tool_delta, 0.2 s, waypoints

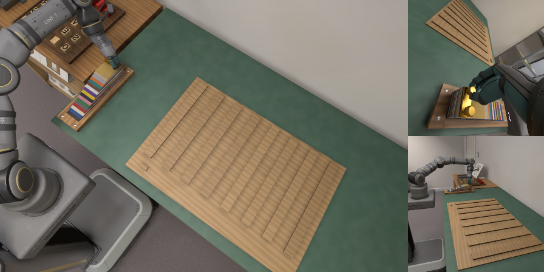R -278 757 542, 0 100 0, 49 0 -87, 6, tips 6 29 103, 19 47 105, 4 47 105. Base. Camera 1702, 4 94 34, 100 -4 0

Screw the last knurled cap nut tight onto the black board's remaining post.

R501500499500500500499t498499500i498500500m500501500 B500500500
